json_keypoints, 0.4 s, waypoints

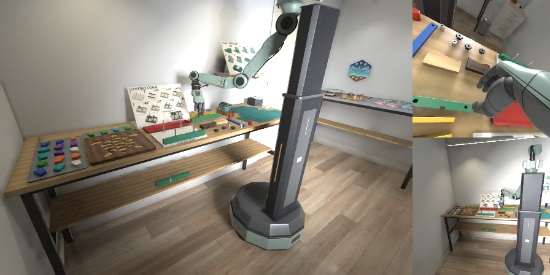R 455 372 83, 20 -6 -98, -93 30 -21, 38, tips 20 27 148, 30 84 150, 8 85 150, -13 48 80. Base. Camera -779 1112 488, 77 -50 -39, -54 -84 1
{"arm": {"points": [430.6, 379.6, 200.4, 481.7, 363.3, 89.1, 427.6, 380.8, 77.0], "thumb": [19.6, 27.4, 148.4], "index": [30.2, 84.5, 150.2], "middle": [7.8, 84.6, 149.8], "ring": [-13.3, 48.4, 79.7]}, "base": [0.0, 0.0, 0.000]}

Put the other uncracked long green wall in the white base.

{"arm": {"points": [450.6, 350.3, 186.0, 508.3, 348.2, 76.9, 452.1, 350.1, 62.6], "thumb": [19.7, 26.8, 148.3], "index": [30.1, 83.7, 150.2], "middle": [7.7, 85.2, 149.8], "ring": [-13.0, 48.6, 79.2]}}
